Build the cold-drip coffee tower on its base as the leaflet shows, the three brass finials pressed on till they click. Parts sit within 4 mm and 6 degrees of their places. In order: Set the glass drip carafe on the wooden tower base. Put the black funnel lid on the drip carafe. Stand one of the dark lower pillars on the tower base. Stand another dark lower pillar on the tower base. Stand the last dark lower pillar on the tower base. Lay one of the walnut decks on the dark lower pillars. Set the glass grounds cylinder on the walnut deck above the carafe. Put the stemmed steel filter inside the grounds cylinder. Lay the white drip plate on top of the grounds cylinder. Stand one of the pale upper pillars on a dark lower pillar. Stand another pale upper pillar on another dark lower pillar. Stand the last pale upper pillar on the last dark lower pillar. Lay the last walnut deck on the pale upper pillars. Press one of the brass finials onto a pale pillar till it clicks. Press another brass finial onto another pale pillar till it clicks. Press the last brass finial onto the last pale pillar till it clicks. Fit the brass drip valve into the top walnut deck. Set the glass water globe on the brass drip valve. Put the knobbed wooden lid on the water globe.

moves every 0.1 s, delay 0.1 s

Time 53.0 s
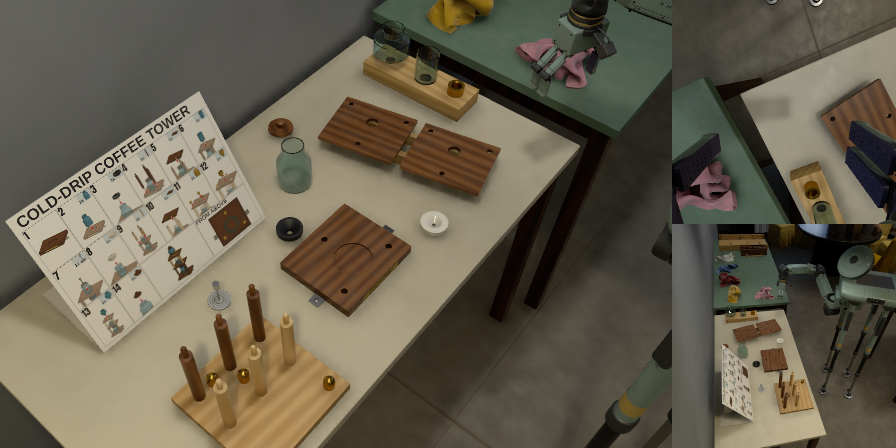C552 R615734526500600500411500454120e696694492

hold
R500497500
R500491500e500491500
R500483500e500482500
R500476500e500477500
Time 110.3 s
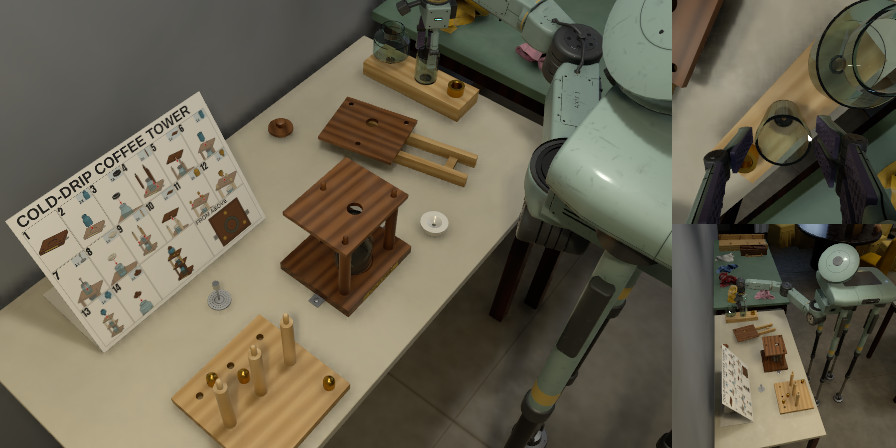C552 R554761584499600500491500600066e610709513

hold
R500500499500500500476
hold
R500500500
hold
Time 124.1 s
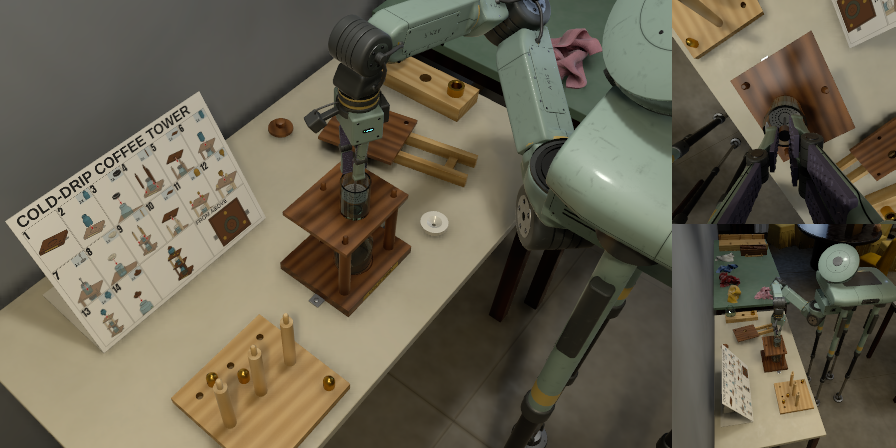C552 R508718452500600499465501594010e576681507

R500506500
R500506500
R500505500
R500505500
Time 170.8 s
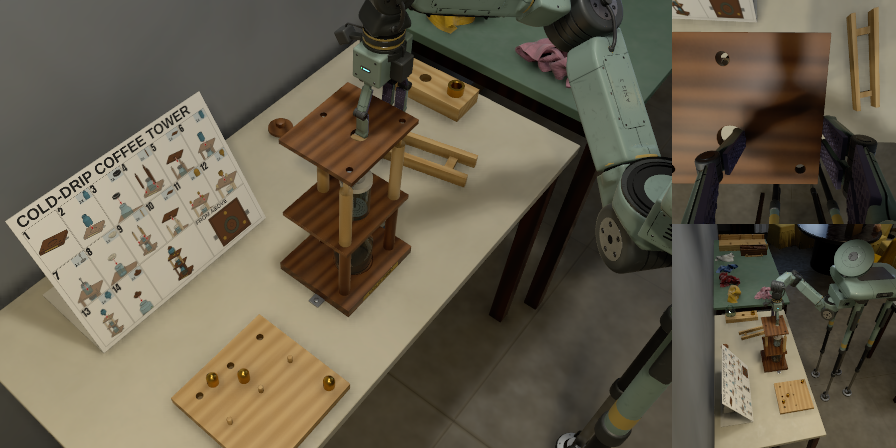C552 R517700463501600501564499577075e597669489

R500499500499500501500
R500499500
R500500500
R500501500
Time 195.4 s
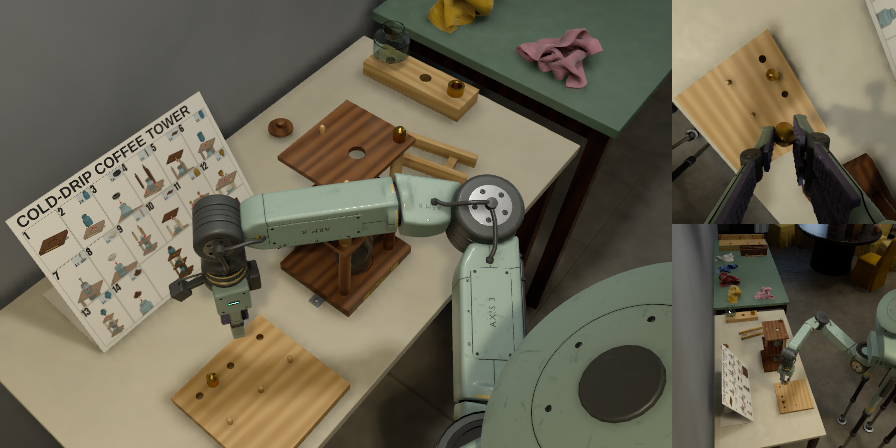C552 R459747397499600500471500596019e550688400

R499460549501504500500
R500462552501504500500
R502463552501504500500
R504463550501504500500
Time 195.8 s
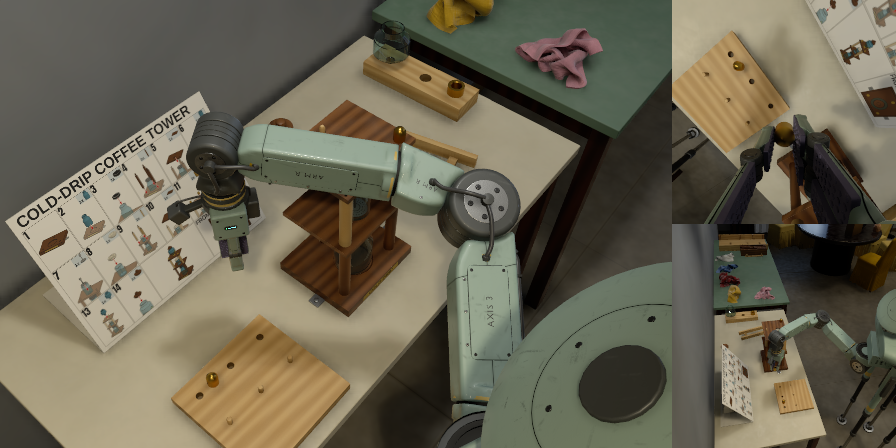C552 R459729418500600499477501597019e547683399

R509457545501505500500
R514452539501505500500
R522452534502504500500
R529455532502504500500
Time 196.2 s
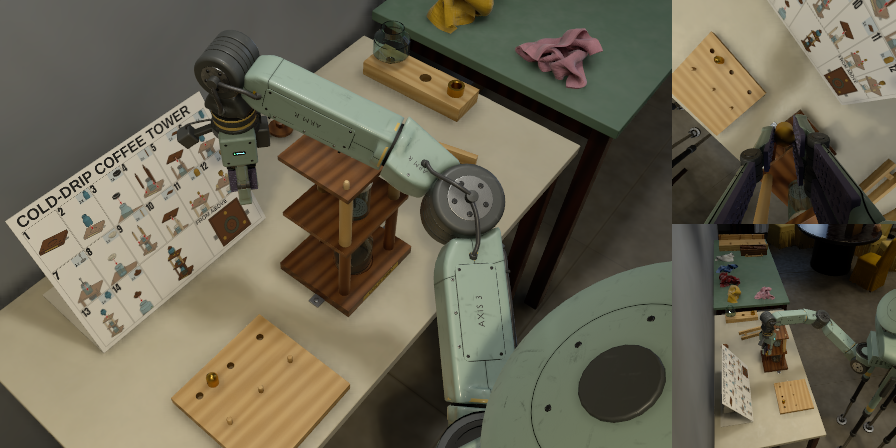C552 R464710437499600499484501599019e540678396

R537466533501504500500
R543477537500504499500
R545489540500503499500
R540498538501502499500
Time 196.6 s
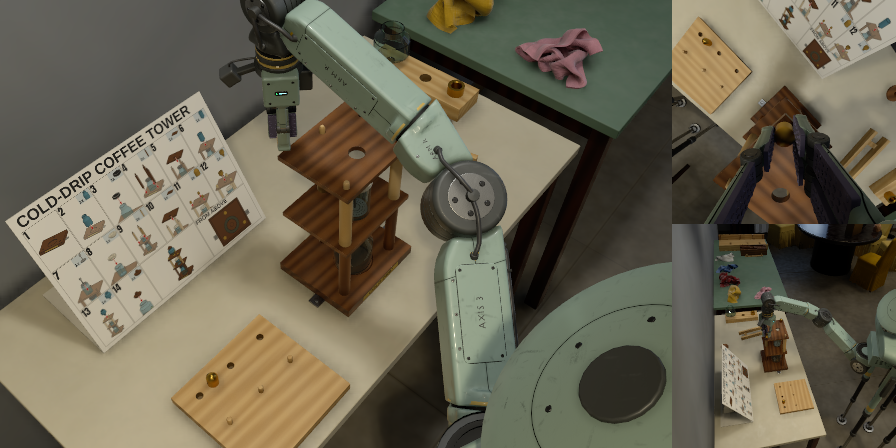C552 R481696452499600499489500599019e540673394

R532502531501502499500
R523504522
R512504512
hold
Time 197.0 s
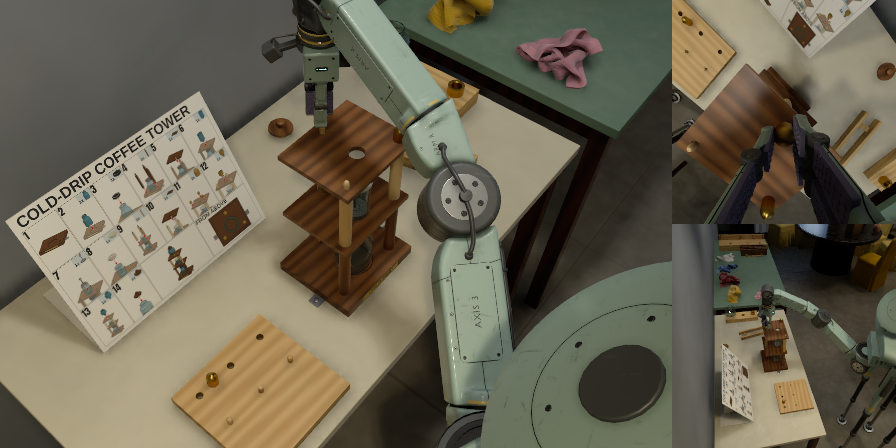C552 R494697463500600500491500600019e538674394

hold
hold
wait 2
R499502500
R499504501
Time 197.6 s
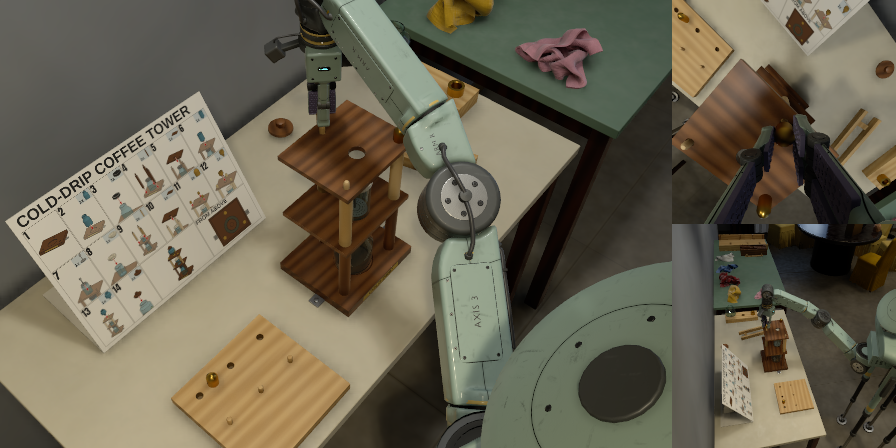C552 R494697464500600500491500600019e538674395

R500505501
R500504500
R500504500
R500504500
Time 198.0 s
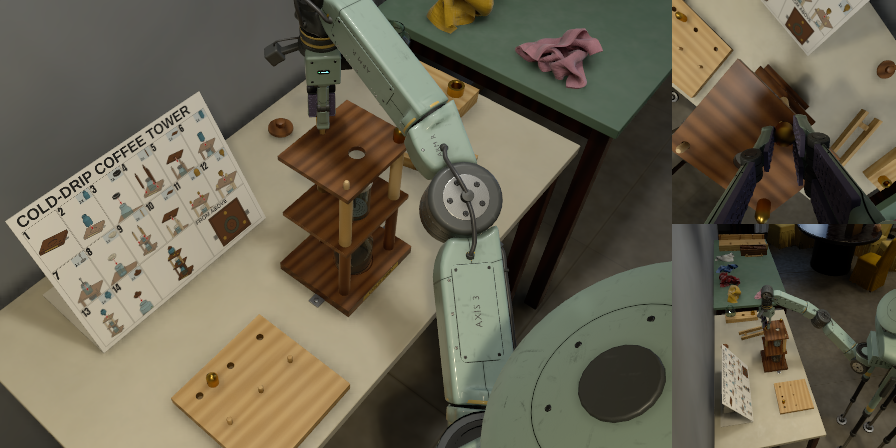C552 R494699464500600500491500600019e539675395

R500505500
R500504500
R500504500
R500505500
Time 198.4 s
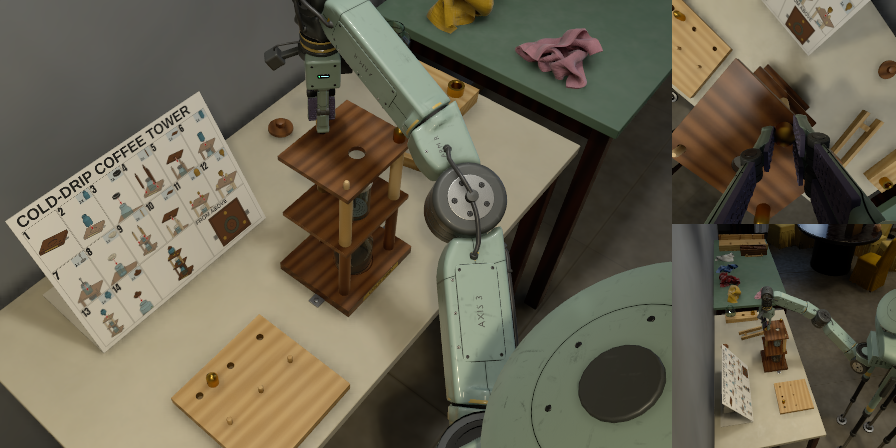C552 R494701464500600500491500600019e541676396

R500505500
R500504500
R500505501
R500507501
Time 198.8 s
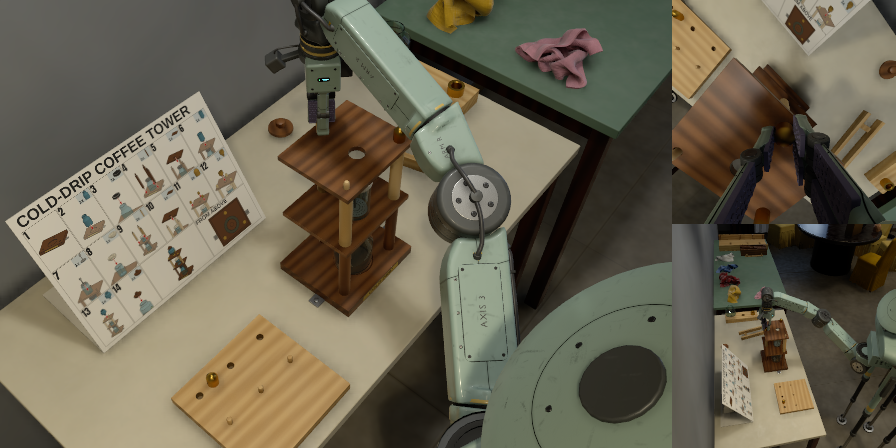C552 R494702464500600501491499600019e542676396

R500509501
R500510502
R500511502
hold
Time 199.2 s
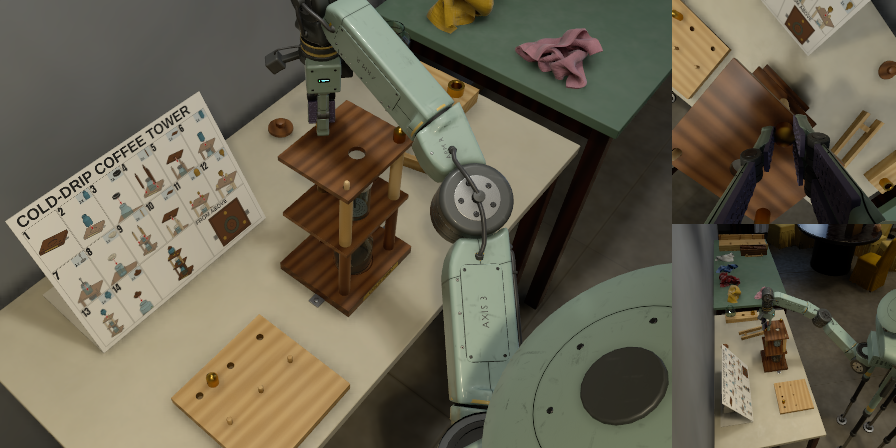C552 R494702464500600501491499600019e543677396

hold
R500505501
R500502501500501500514
R500501501
R501499500500500500500
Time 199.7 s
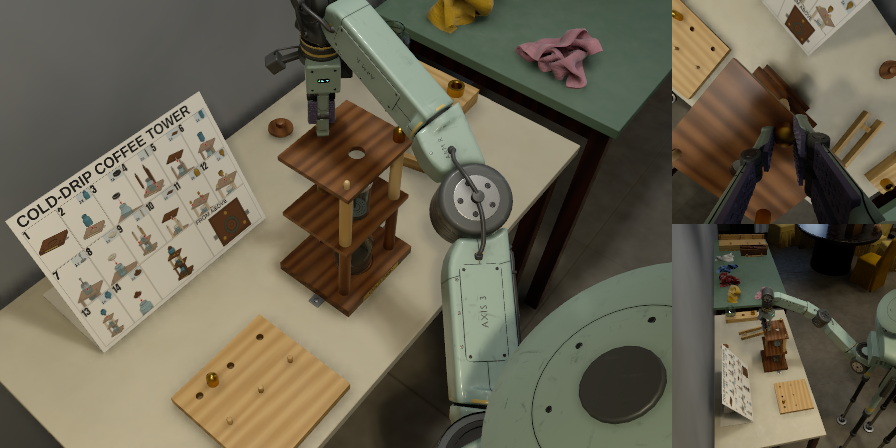C552 R494703464500600501492499600021e543677396

hold
R500498500
R500489500
R499479499
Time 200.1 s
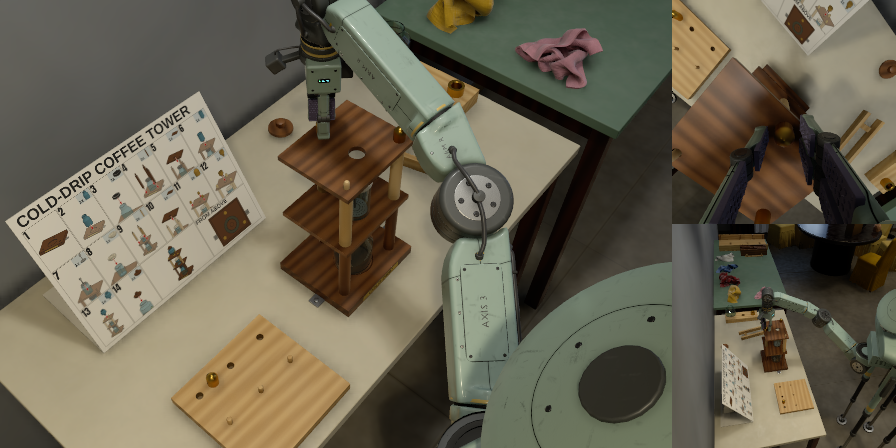C552 R494702464500600501492499600033e543676396

R496475494
R491477487500499500500
R483488474500498500500
R475500461500497500503
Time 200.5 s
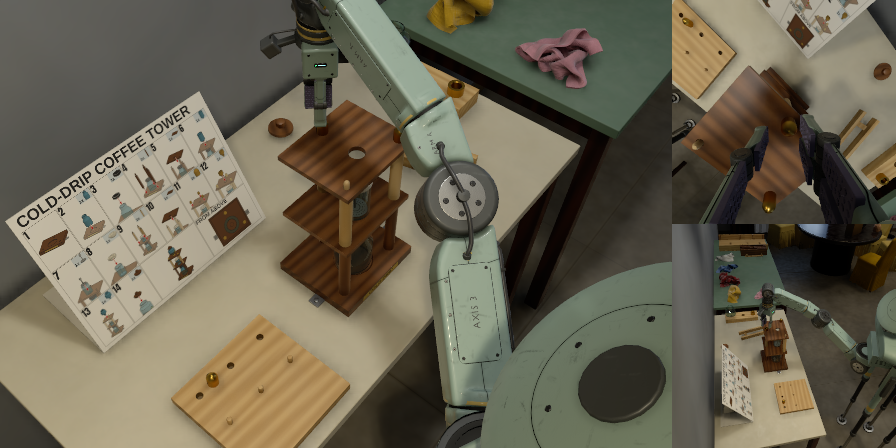C552 R492693461499600501491499600033e537672393

R471512452499497500500
R469520449499497500500
R471527449499496500500
R473532450499496500500e514504502
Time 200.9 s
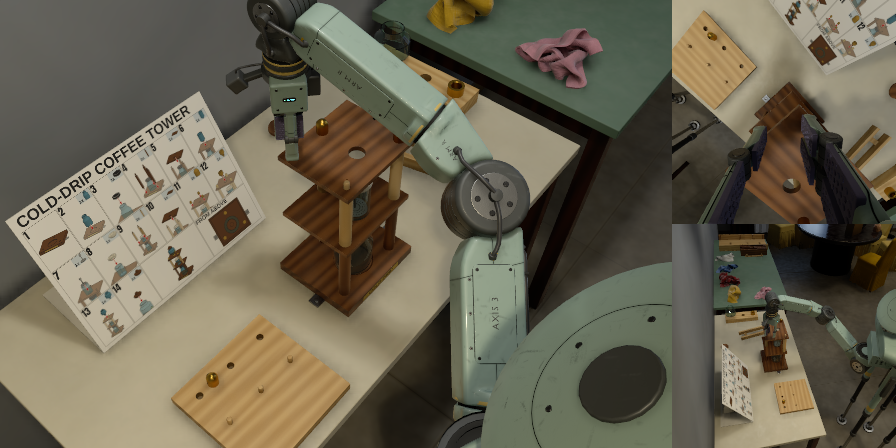C552 R480697442500600501487499599036e547671393

R475537452499496500500
R477540455499496501504
R478544456499496501500
R480545458499496500505e498519510
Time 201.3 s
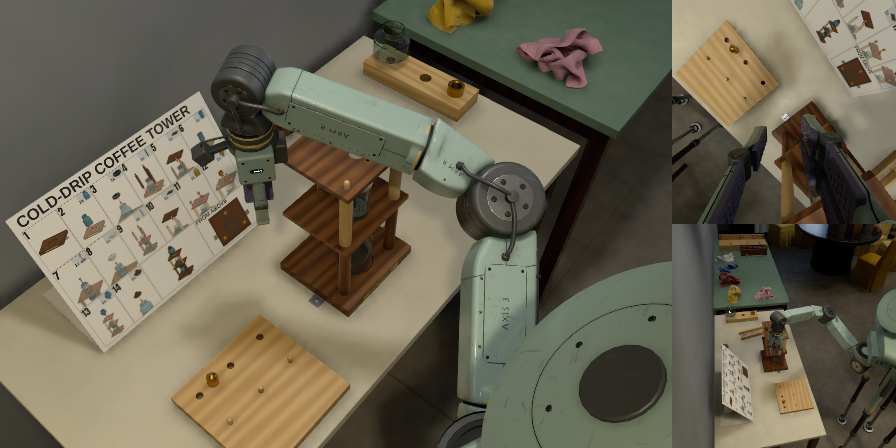C552 R469712422500600501481499598037e552674394

R480546461499496500500e493522511
R479548462499495501500
R478549463499495501500
R477549464499496500500
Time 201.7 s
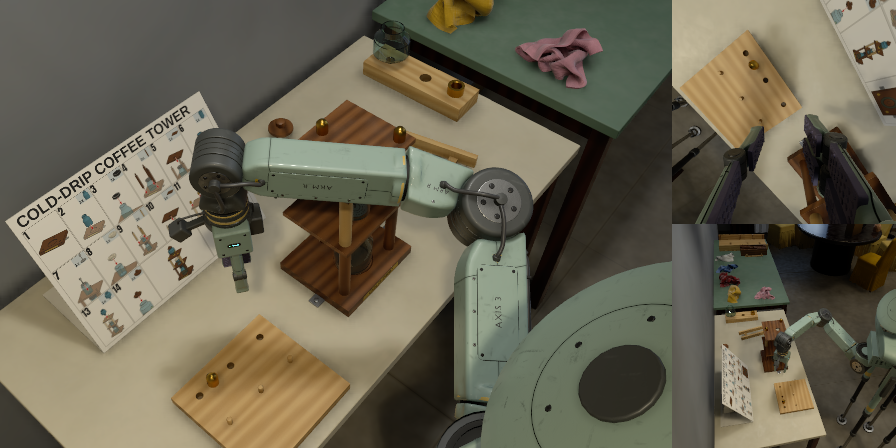C552 R460732405500600501475499597042e550682398

R477551467499497500500
R478551470499497500500
R483550476500497501500
R487547483500497501500
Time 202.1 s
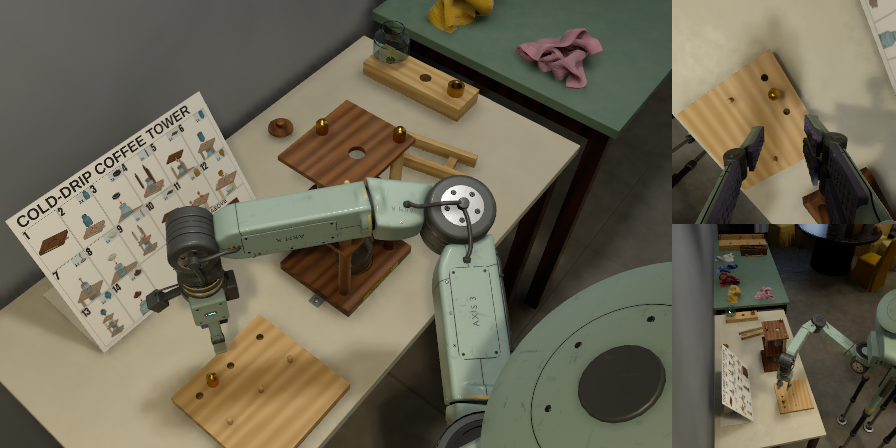C552 R450754390501600500469500595042e539690401

R493536491
R497525496
R499512499
hold
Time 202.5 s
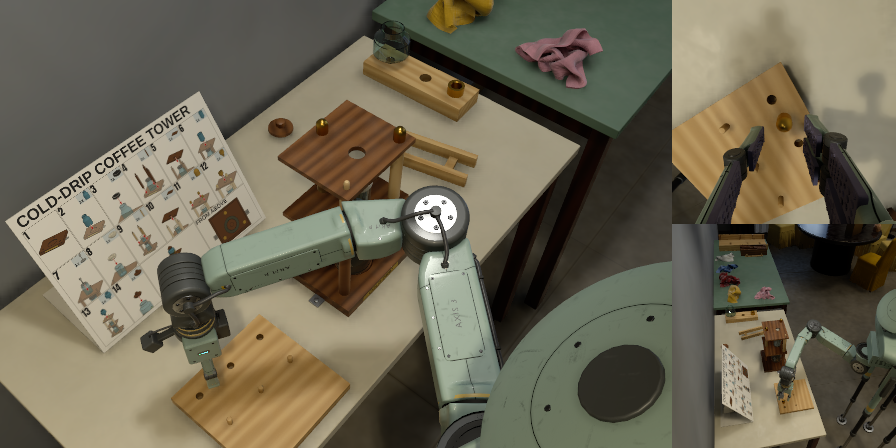C552 R446770385500600500467500594042e534697403

hold
hold
R500507501500499500495
R500513501500499500490
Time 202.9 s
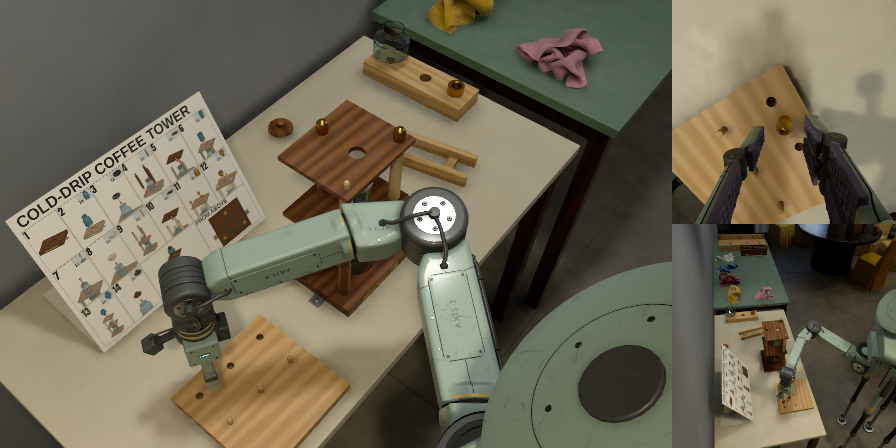C552 R446771386500600500467500594042e534698403

R500516500
R500514500
R500508500
hold
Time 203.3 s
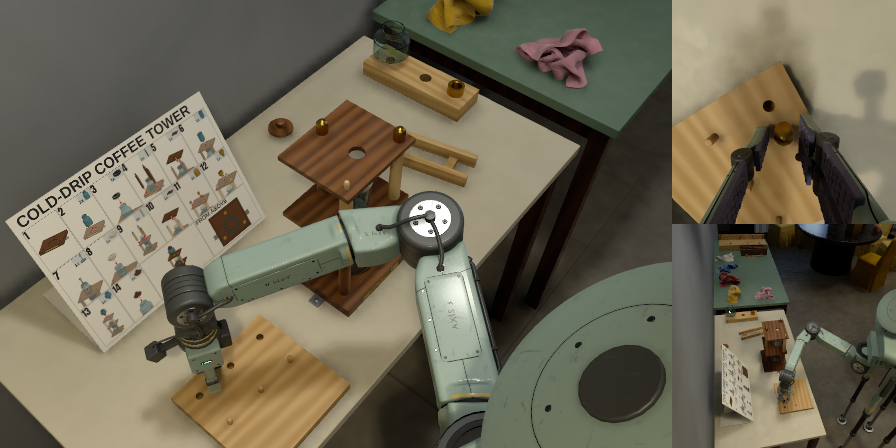C552 R446778386500600500466500594032e533701404

hold
R501500500500500500477
hold
R500500500
hold
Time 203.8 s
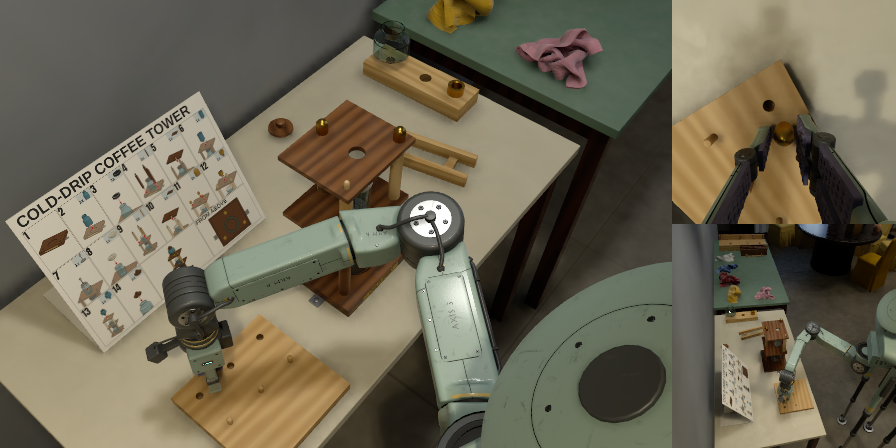C552 R446778386500600500466500594023e534701404

hold
hold
hold
hold
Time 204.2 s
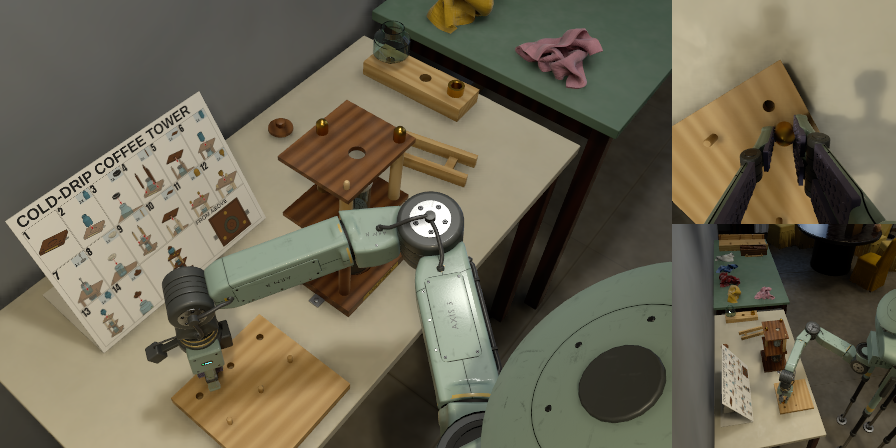C552 R446778386500600500466500594019e534701404

R500489500500501500500
R500477500
R501461501500501500500
R503451502500502500500
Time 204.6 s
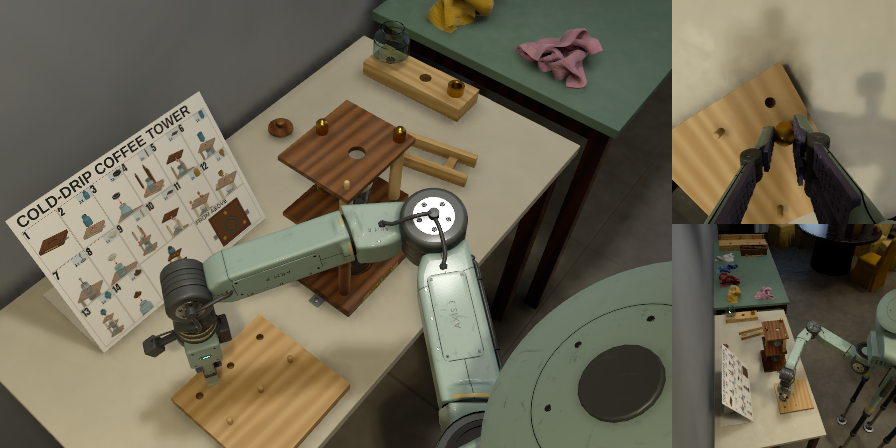C552 R446771386500600500467500594019e534699403

R505443504500503500500
R509443506500503499500
R513443509499504499500
R517443512499504500500e516491498
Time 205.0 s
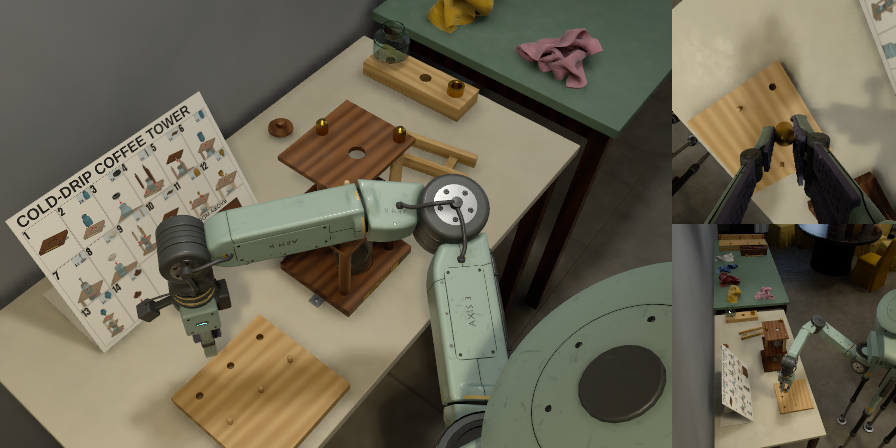C552 R449747388500600500471500596019e538688400

R522446515500504500500e519496499
R526450518500504499500
R530453521500505499500
R533455523500505500500
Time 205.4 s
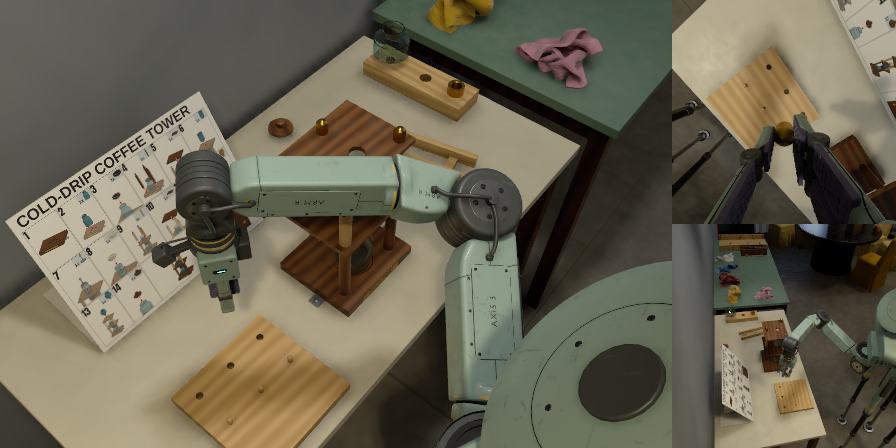C552 R459724394500600500477500597019e547682399

R535456524500505500500
R535458525500504499500
R537463528500504499500
R539468532500504500500
